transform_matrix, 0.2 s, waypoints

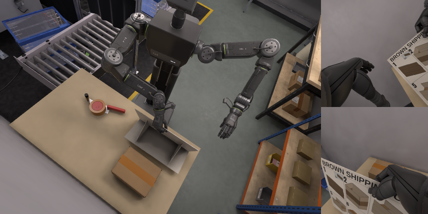R 491 180 1052, -6 59 -80, 99 -9 -14, 0, tips 13 32 104, 18 42 105, 3 41 105, -10 39 102, -22 38 91. L 383 461 1116, 46 -7 -88, -87 12 -47, 81, tips 13 10 103, 17 -89 104, 3 -89 105, -10 -90 102, -23 -87 86. Base. Camera 894 135 1972, -50 -3 -87, -37 91 18
right matrix: 0.152 0.986 -0.062 0.491 0.800 -0.086 0.594 0.180 0.581 -0.140 -0.802 1.052; gripper: 0.000; thumb: 0.013 0.032 0.104; index: 0.018 0.042 0.105; middle: 0.003 0.041 0.105; ring: -0.010 0.039 0.102; little: -0.022 0.038 0.091
left matrix: -0.140 -0.874 0.464 0.383 -0.990 0.122 -0.068 0.461 0.003 -0.469 -0.883 1.116; gripper: 0.081; thumb: 0.013 0.010 0.103; index: 0.017 -0.089 0.104; middle: 0.003 -0.089 0.105; ring: -0.010 -0.090 0.102; little: -0.023 -0.087 0.086
base: 0.000 0.000 0.000

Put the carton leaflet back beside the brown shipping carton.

right matrix: 0.152 0.987 -0.060 0.520 0.800 -0.087 0.594 0.176 0.581 -0.139 -0.802 1.037; thumb: 0.016 0.068 0.082; index: 0.014 0.017 0.091; middle: 0.004 0.035 0.101; ring: -0.009 0.035 0.101; little: -0.024 0.036 0.090
left matrix: -0.140 -0.874 0.465 0.383 -0.990 0.123 -0.067 0.461 0.002 -0.470 -0.883 1.116; middle: 0.003 -0.090 0.105; little: -0.024 -0.088 0.085
